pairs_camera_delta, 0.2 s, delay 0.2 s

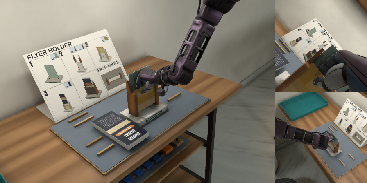R 14 -7 1025, -26 59 76, -75 -62 23, 1, tips 13 32 105, 18 46 106, 3 45 104, -11 43 103, -24 43 92. Base. Camera 634, -8 -87 -49

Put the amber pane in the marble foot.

position x=+2 y=+11 z=+5 rotation rx=+1.2 ry=-0.2 rz=+0.9 grip=-1 thumb thumb_x=+0 thumb_y=+8 thumb_z=-3 index index_x=+0 index_y=-5 index_z=-2 middle middle_x=+0 middle_y=-1 middle_z=+0 ring ring_x=+0 ring_y=-3 ring_z=-1 little little_x=+1 little_y=-2 little_z=+0 | base forward=+0 left=+0 turn_left=+0.0
